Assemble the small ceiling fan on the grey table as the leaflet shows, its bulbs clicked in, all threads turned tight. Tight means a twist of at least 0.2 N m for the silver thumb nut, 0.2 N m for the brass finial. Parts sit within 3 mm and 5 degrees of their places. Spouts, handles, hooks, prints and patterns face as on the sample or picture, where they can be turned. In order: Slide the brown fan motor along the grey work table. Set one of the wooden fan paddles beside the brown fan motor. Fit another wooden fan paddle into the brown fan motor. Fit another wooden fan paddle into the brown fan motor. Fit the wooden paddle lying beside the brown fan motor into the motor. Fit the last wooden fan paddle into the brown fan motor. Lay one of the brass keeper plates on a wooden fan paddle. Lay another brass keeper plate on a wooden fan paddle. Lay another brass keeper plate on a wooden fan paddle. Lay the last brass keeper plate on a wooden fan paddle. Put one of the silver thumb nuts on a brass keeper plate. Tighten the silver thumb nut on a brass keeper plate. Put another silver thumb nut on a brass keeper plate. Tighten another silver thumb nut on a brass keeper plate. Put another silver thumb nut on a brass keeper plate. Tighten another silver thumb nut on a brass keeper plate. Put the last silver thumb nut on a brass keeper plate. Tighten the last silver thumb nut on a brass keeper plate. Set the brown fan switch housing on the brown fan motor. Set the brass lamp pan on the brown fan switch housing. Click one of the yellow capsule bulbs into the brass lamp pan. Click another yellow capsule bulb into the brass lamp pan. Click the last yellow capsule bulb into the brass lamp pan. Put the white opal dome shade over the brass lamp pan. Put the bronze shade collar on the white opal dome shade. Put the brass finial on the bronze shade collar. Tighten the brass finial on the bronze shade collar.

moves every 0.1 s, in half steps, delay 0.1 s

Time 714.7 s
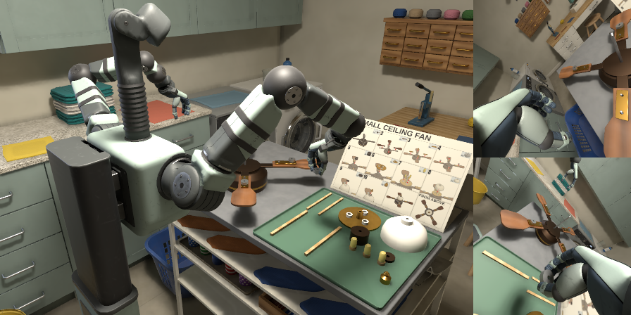C524 R558620495499600500451499587019t512522604i517554605m503554606r489549602e525543436 L444606588500600500442500418048t513491604i517430606m504430605r490429603e366562557

hold
hold
hold
Rt501513497i500493498m500494497 B500501501
B499506507
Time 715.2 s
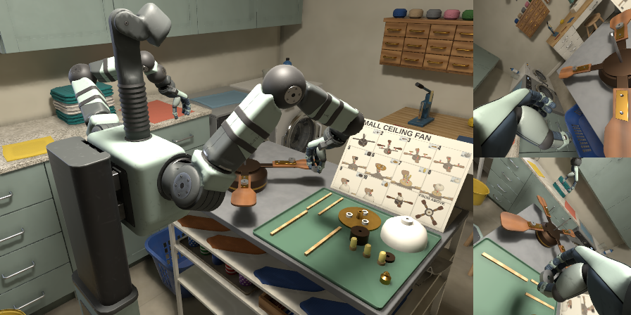C524 R558620495499600501450499587019t512522604i517554605m503554606r489549602e525543436 L444606588500600500442500418048t513491604i517430606m504430605r490429603e366562557

B496516519
B492529533
Rt502514497 B488540546
Rt502514496m501493498 B486548556
B483555564
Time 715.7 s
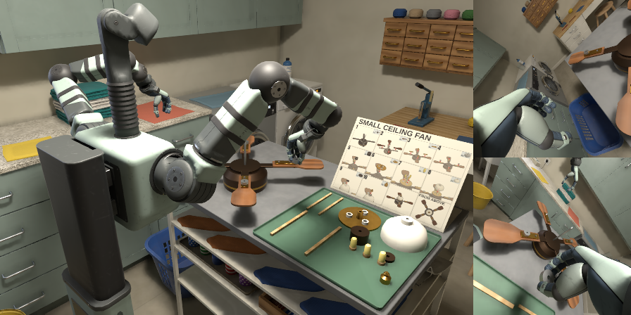C524 R542620515499600501441499581019t512523605i518554605m503554605r489549602e516543450 L418606595500600500451500413048t513491604i517430606m504430605r490429603e348562557

Rt501514496 B482559569
B481560570
B481560570
B482556566
B484551561
